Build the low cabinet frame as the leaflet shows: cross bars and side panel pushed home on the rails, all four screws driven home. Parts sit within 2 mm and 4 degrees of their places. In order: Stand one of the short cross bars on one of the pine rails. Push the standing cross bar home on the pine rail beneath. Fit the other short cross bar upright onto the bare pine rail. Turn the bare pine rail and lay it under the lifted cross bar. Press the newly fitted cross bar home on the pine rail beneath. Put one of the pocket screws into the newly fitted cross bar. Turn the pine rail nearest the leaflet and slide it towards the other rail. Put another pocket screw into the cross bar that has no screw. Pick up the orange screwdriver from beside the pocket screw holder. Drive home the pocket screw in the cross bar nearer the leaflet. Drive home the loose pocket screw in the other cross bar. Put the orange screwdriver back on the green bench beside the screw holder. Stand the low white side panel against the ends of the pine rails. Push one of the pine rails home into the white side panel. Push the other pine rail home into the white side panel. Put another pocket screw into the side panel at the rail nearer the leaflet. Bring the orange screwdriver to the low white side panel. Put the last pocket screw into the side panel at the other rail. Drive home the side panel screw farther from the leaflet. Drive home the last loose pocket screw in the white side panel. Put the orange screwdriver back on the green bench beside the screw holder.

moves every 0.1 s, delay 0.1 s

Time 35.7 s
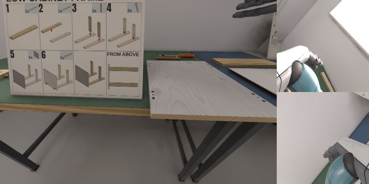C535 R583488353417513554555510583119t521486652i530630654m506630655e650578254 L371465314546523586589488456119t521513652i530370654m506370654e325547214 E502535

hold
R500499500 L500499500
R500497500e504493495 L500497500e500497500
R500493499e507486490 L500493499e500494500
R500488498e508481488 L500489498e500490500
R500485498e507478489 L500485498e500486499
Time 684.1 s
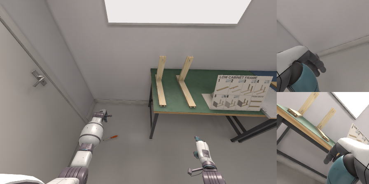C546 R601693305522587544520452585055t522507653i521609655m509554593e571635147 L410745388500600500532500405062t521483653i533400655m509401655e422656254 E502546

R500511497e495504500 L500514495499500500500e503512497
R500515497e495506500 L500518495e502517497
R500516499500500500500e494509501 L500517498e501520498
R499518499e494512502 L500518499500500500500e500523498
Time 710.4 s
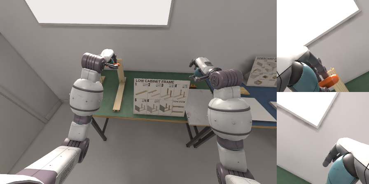C546 R586593390497580560507440580038t522518653i522598655m509554593e603644255 L454592410504585552498553415021t522466654i534425655m508424654e417641286 E502546

B501485501
Lt501476493m500510496 B501487500
B501489500
B501491500
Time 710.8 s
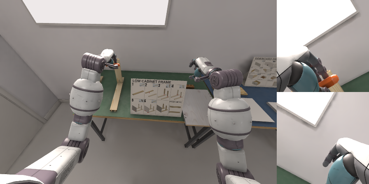C546 R587593390497580560507440580038t522518653i522598655m509554593e603644255 L454592410504585552498553415021t522466654i534425655m508424654e417641286 E502546

B500493500
B500495500
hold
B500499500
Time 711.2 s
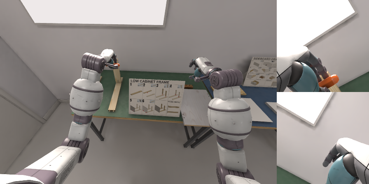C546 R586593390497580560507440580038t522518653i522598655m509554593e603644255 L454593410504585552498553415021t522466654i534425655m509424654e417641286 E502546

B500498500
B501496500
B501494500
B501492500
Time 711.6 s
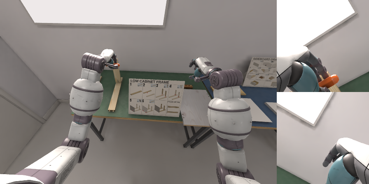C546 R587593390498580560507440580038t522518653i522598655m509554593e604644255 L455592410504585552498553415021t522466654i534425655m509424654e418641286 E502546

B501489500
B501487500
B501485500
B501484500
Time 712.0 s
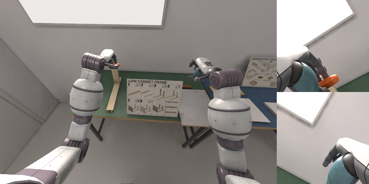C546 R587593390498580560507440580038t522518653i522598655m509554593e603644255 L455592410504585552498553415021t522466654i534425655m509424654e418641286 E502546

B502481501
B502479501
B502477500
B502476500
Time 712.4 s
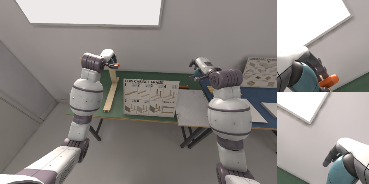C546 R587593390498580560507440580038t522518653i522598655m509554593e604644255 L455592410504585552498553415021t522466654i534425655m509424654e418641286 E502546

B502474500
B502473500
B502471500
B503469500
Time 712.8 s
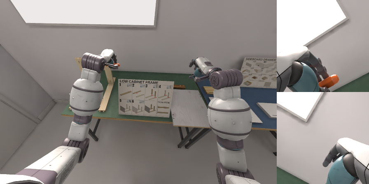C546 R587593390498580560507440580038t522518653i522598655m509554593e603644255 L455592410504585552498553415021t522466654i534425655m509424654e418641286 E502546

B503467500
B503466500
B503465500
B503463500
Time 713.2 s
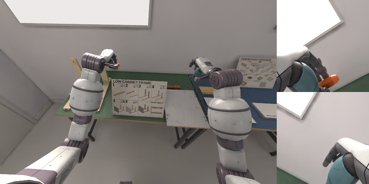C546 R587593390498580560507440580038t522518653i522598655m509554593e603644255 L454592410504585552498553415021t522466654i534425655m509424654e417641286 E502546

B503462500
B504461501
B504460501
B504459500
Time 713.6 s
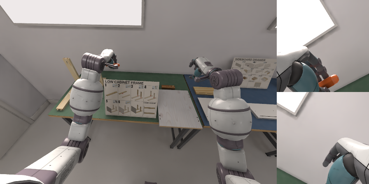C546 R587593390498580560507440580038t522518653i522598655m509554593e603644255 L455592410504585553498553415021t522466654i534425655m509424654e417641286 E502546

B503459500
B504458500
B504457500
B504457500
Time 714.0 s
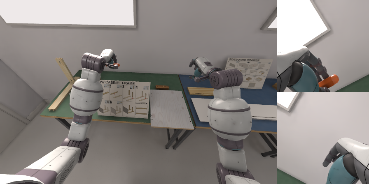C546 R587593390497580560507440580038t522518653i522598655m509554593e603644255 L455592410504585552498553415021t522466654i534425655m509424654e417641286 E502546

B503457500
B504456501
B504456501
B504456500
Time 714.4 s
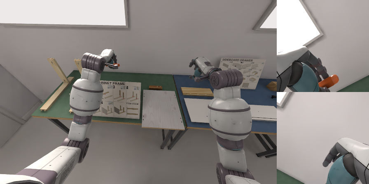C546 R587593390497580560507440580038t522518653i522598655m509554593e603644255 L455593410504585552498553415021t522466654i534425655m509424654e417641286 E502546

B504456500
B504456500
B504456500
B503456500
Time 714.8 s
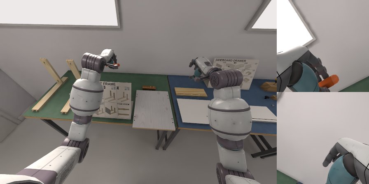C546 R587593390497580560507440580038t522518653i522598655m509554593e603644255 L454592410504585552498553415021t522466654i534425655m509424654e417641286 E502546

B503457500
B504458501
B504458500
B504459500
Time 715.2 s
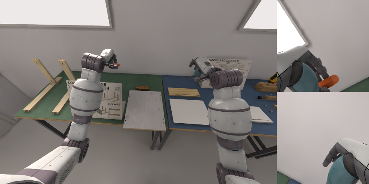C546 R586593390497580560507440580038t522518653i522598655m509554593e603644255 L454592410504585553498553415021t522466654i534425655m509424654e417641286 E502546

B503460500
B503461501
B503462500
B503463500
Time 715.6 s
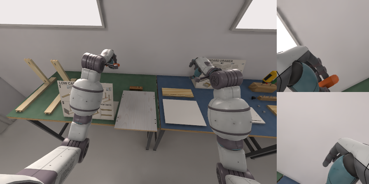C546 R586593390497580560507440580038t522518653i522598655m509554593e603644255 L454593410504585552498553415021t522466654i534425655m509424654e417641286 E502546

B503464500
B503466501
B503467500
B503469500
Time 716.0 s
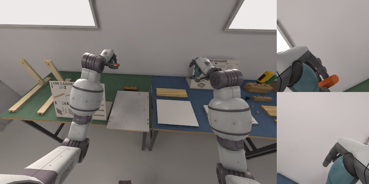C546 R586593390497580560507440580038t522518653i522598655m509554593e603644255 L454592410504585552498553415021t522466654i534425655m509424654e417641286 E502546

Lt500476493m499511495 B503470500
B503472500
B502474500
B502476500
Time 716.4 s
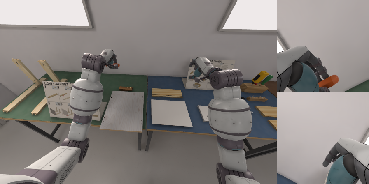C546 R587593390497580560507440580038t522518653i522598655m509554593e603644255 L454592410504585552498553415021t521466654i534426655m509424654e417641286 E502546

B502477500
B502479500
B502481500
B501483500
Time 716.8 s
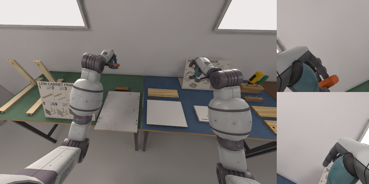C546 R587593390497580560507440580038t522518653i522598655m509554593e603644255 L454592410504585553498553415021t521466654i534426655m509424654e417641286 E502546

B501485500
B501487500
B501489500
B501491500
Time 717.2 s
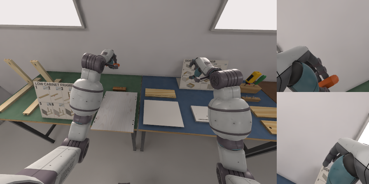C546 R586593390497580560507440580038t522518653i522598655m509554593e603644255 L454592410504585552498553415021t521466654i534426655m509424654e417641286 E502546

B501494501
B501496500
hold
hold
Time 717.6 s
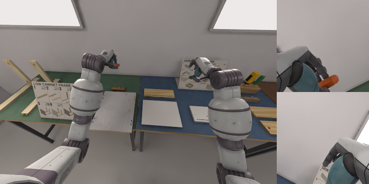C546 R586593390497580560507440580038t522518653i522598655m509554593e603644255 L454592410504585552498553415021t521466654i534426655m509424654e417641286 E502546

hold
L503510505
L508521512501500499500
L513535519501501499500
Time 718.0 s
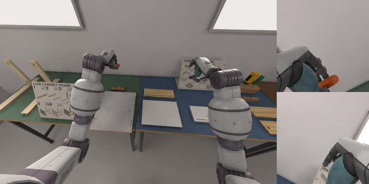C546 R587592390498580560507440580038t522518653i522598655m509554593e603644255 L455595412504585552498553415021t521466654i534426655m509424654e418641286 E502546

L515542523501501499500
L516546525499501499500
L517546526498501499500
L517545526497502499500e501498503
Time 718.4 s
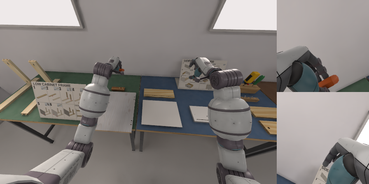C546 R587593390498580560507440580038t522518653i522598655m509554593e603644255 L461612420506585552498552415021t521466654i534426655m509424654e422644282 E502546

L517547526497502500500e492494508
L515546527496501500500e496493511
L517546527494501500500
L518544528493501501500e506489519
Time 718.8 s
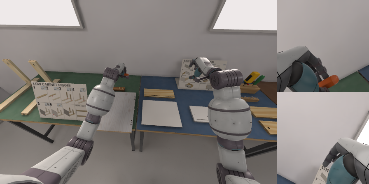C546 R587593390498580560507440580038t522518653i522598655m509554593e603644255 L468631431507588546496547412021t521466654i534426655m509424654e423643285 E502546

L518545528492501501500e500484524
L516546528491501501500e505482526
L516545528489501501500e508478531
L518544529487500500500e508471538
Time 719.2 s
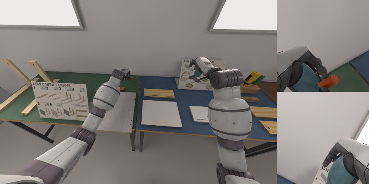C546 R587593390498580560507440580038t522518653i522598655m509554593e603644255 L475650442506593535494535407021t521466654i534426655m509424654e425637294 E502546

L516543529485500500500e506463543
L513537525486499500500e512465539
L508527520488499500500
L505523510
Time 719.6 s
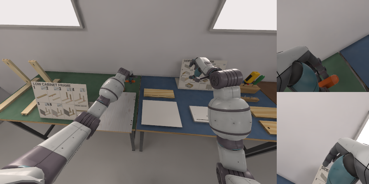C546 R587593390498580560507440580038t522518653i522598655m509554593e603644255 L481666451505598516495517402021t521466654i534426655m509424654e429624309 E502546

L502520503497500500500
L500517499
L500512500
L500509500
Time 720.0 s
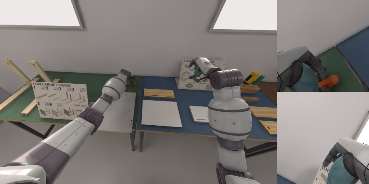C546 R587593390497580560507440580038t522518653i522598655m509554593e603644255 L482674453505599512495512401021t521466654i534426655m509424654e434621314 E502546

L500508500
L500506500
L501503500
hold
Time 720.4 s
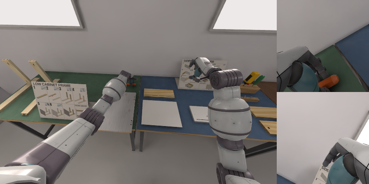C546 R587593390497580560507440580038t522518653i522598655m509554593e603644255 L482677453505599512495512401021t521466654i534426655m509424654e435621313 E502546

hold
hold
L499502500
L499503500
hold
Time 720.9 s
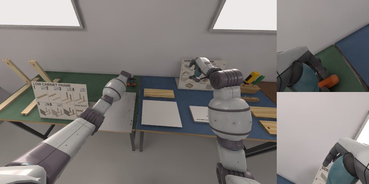C546 R587593390497580560507440580038t522518653i522598655m509554593e603644255 L482678453505599512495512401021t521466654i534426655m509424654e435621314 E502546

hold
L501502500
L501503500
L500503500
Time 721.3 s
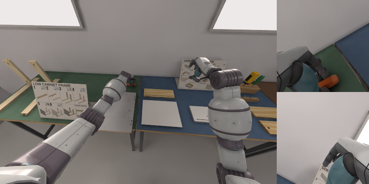C546 R587593390497580560507440580038t522518653i522598655m509554593e603644255 L482678453505599512495512401021t521466654i534426655m509424654e435621314 E502546

hold
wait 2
L500502500t501488497i499506498m500506497
L500501500t500499500i500501500m500501500
Lt500501500i500499500m500499500
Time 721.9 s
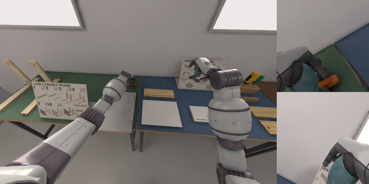C546 R587593390497580560507440580038t522518653i522598655m509554593e603644255 L482678453505599512495512401021t521466654i534425655m509424654e435621314 E502546

hold
Lt500501500i500499500m500499500
Li500499500
Lt500505500i500495500m500495500
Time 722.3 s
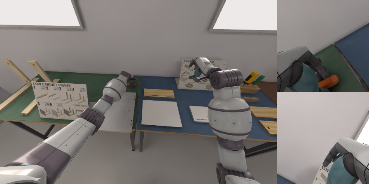C546 R587593390497580560507440580038t522518653i522598655m509554593e603644255 L482678453505599512495512401024t521467654i534423655m509421655e435621314 E502546

Lt501508499i500489499m500491499
Lt501512499i499487499m500488499
Lt501515499i499487500m500489500
Lt500514499i500493500
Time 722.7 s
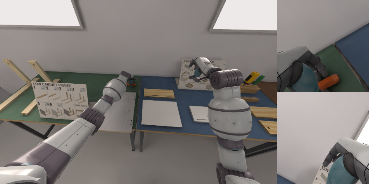C546 R587593390497580560507440580038t522518653i522598655m509554593e603644255 L482678453505599512495512401038t521472653i534414654m509413654e435621314 E502546

hold
Lt500506500
Lt500503501
Lt500501501
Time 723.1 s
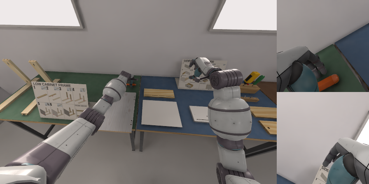C546 R587593390497580560507440580038t522518653i522598655m509554593e603644255 L482678453505599512495512401057t522484652i534407654m509407655e435621314 E502546

L500500500t500500501
L500499500t500499501
L500496500t500498501
L500486500t500497501
L499473498501500499500t500496500
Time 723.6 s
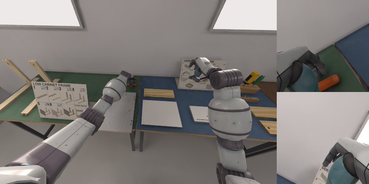C546 R587593390497580560507440580038t522518653i522598655m509554593e603644255 L482677453505599512495512401055t522483653i534407654m509407655e435621313 E502546

L498460493505500499500t500495500
L496454485510500499500
L493452476515500499500
L492453471518500499500e467526464
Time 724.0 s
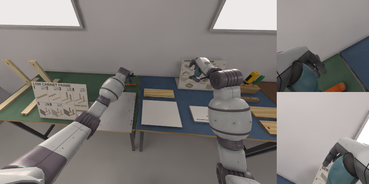C546 R587593390497580560507440580038t522518653i522598655m509554593e603644255 L481661449506598521495521402051t522478654i534407654m509406655e429624310 E502546

L492462473517500499500
L495472480513501499500
L497486489507501499500
L500495497
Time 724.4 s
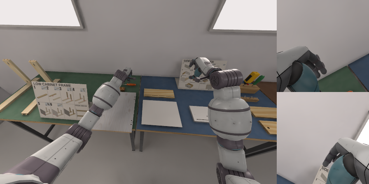C546 R587593390497580560507440580038t522518653i522598655m509554593e603644255 L478646441508591541496542409050t522477654i534407654m509406655e419634297 E502546

hold
hold
hold
B497500501
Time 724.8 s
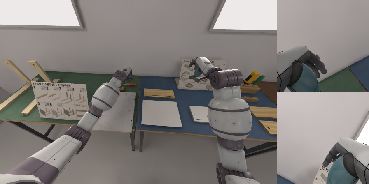C546 R587593390497580560507440580038t522518653i522598655m509554593e603644255 L478646440508590542495542409050t522477654i534407654m509406655e418634295 E502546

B487502506
B473503512
B458505519
B446506523
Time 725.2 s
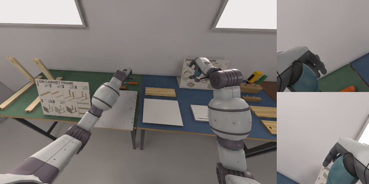C546 R586594390497581559507441580038t522518653i522598655m509554593e603644254 L478647440508591541495541409050t522477654i534407654m509406655e418634296 E502546

B438507527
B435508528
B435507528
B440507527
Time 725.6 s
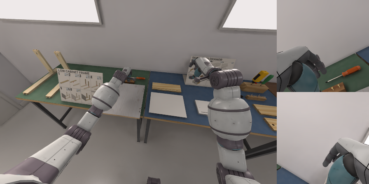C546 R587593390498580560507440580038t522518653i522598655m509554593e604644258 L478646441509590542495542409050t522477654i534407654m509406655e419634300 E502546

B448506524
B459505519
B472503512
B487501505
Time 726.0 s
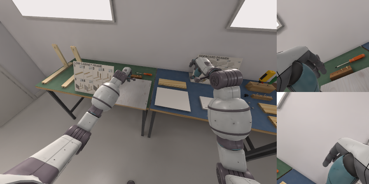C545 R587592391498580560507440580038t522518653i522598655m509554593e604644258 L478645441509590542495543410050t522477654i534407654m509406655e419634299 E502546

hold
hold
hold
hold
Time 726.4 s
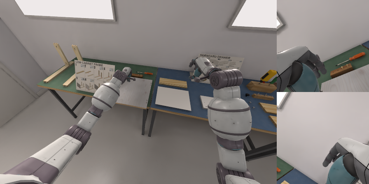C546 R586593390497580560507441580038t522518653i522598655m509554593e603644254 L478646440508591542495542409050t522477654i534407654m509406655e417634295 E502546

hold
hold
hold
hold
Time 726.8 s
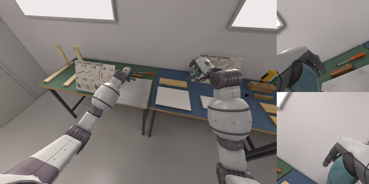C546 R587593390498580560507440580038t522518653i522598655m509554593e603644256 L478646441509590542495542409050t522477654i534407654m509406655e418634296 E502546

hold
hold
Rt500499500i500501500
Rt500493501i502508501m499501510
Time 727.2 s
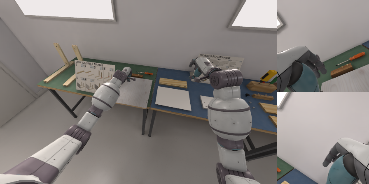C546 R587593390497580560507440580038t522518653i522598655m509554593e603644255 L478646440508590542495542409050t522477654i534407654m509406655e418634296 E502546

Rt500483501i505518502m498515539
Rt500476500i507526500m499541556
Rt500476498i507522498m501565548
Rt500484497i508513497m502557524
